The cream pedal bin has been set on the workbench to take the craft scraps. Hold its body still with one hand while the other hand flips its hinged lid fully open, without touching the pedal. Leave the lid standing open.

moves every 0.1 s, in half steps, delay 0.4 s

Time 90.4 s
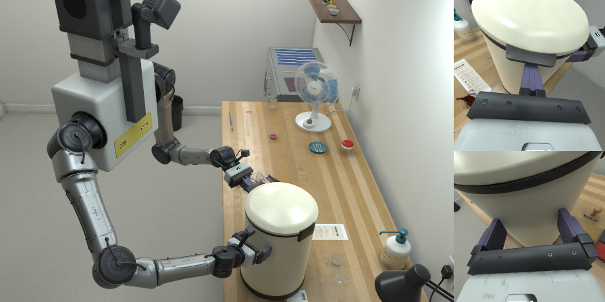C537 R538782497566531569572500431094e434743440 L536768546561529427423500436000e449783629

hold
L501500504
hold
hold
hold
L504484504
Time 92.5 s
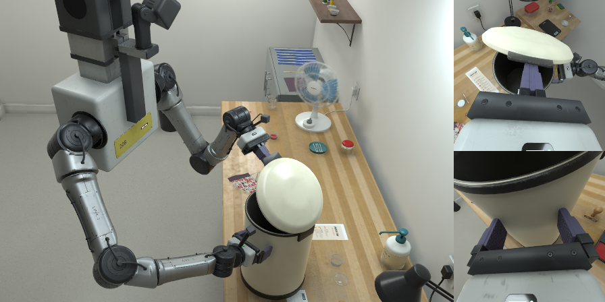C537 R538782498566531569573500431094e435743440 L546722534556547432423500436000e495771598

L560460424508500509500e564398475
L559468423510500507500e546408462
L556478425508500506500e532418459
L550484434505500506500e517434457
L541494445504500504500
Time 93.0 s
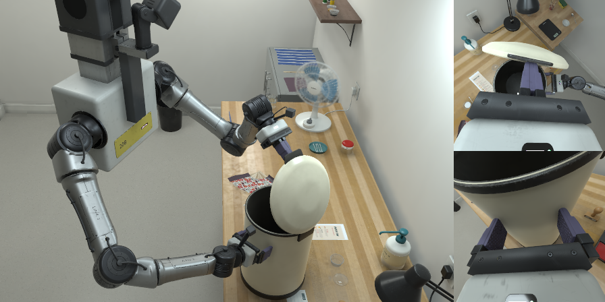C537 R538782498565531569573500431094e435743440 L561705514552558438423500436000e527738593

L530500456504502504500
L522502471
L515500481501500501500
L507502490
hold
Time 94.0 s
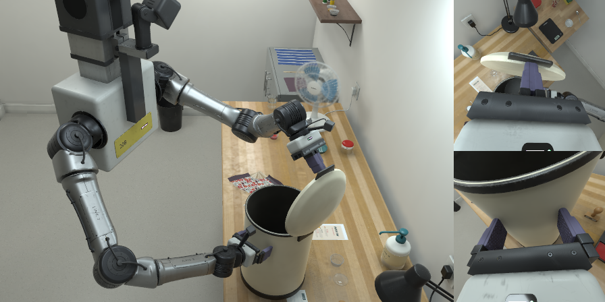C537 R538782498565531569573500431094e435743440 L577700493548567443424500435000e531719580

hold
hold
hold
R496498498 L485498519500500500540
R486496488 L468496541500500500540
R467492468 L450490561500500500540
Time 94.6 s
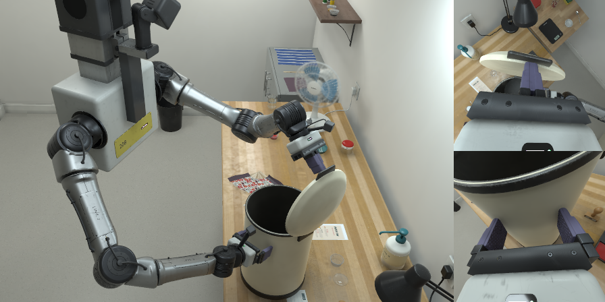C537 R538782498565531569573500431094e435743440 L577700493548567443424500435000e531719580

R449484446 L438486572500500500540e515514566
R438472434 L435478574500500500540e519500570
R438462437 L441474572501500501540e522484570
R449462449 L453476555501500501540e518480554
R466470464 L468480539501500501540e514478541
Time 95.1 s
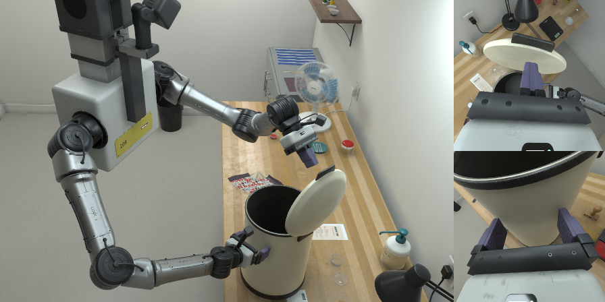C537 R534781493566531569572500431094e428741435 L569699502548566443424500435001e533723589

R484482482 L484490521501502501540
L494496508500500500540
L499500501500500500540
L500500500500500500534
hold
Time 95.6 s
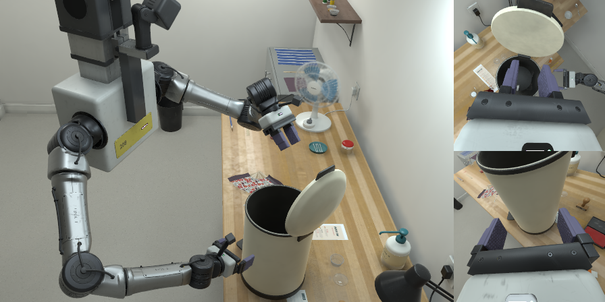C537 R521773480566531569572500431094e416735427 L557694516548566443424500435042e536720601

hold
hold
hold
hold
hold
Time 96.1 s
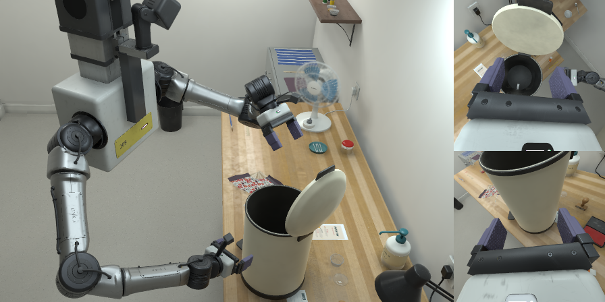C537 R521772480566531569572500431094e415734427 L557693517548566443424500435087e537719602

hold
hold
hold
hold
hold
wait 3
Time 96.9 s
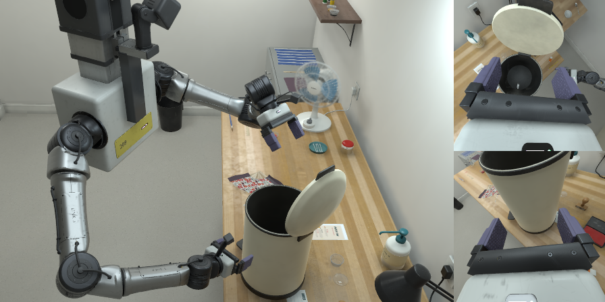C537 R521772480566531569572500431094e415734427 L557693517548566443424500435094e537719602

hold
hold
hold
hold
hold
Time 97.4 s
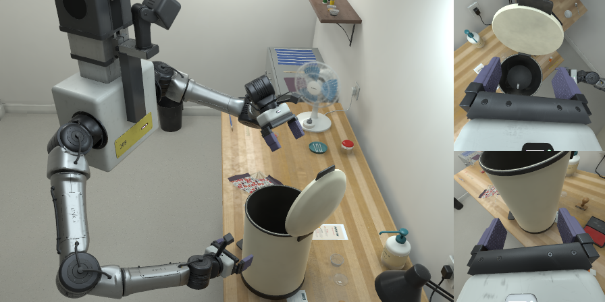C537 R521772480566531569572500431094e415734427 L557693517548566443424500435094e537719602

done
